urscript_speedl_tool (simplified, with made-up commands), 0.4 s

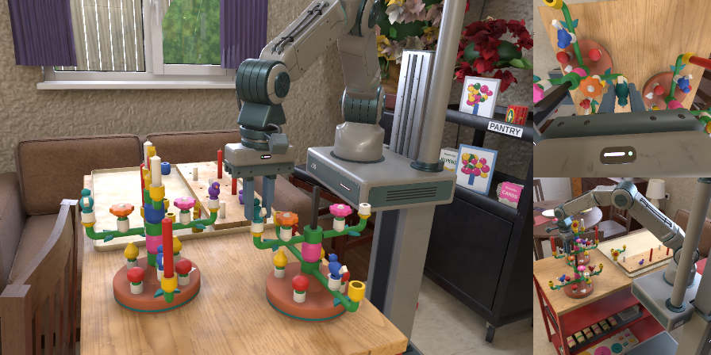R -3 292 676, 0 100 0, -91 0 -40, 22. Base. Camera 493, 1 32 95, 100 -4 0

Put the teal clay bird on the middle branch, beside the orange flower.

speedl(in_tool([-0.001, 0.000, -0.001, 0.00, 0.00, 0.00]), a=5)
rq_move(167)
set_base([0.000, 0.000, 0.000])
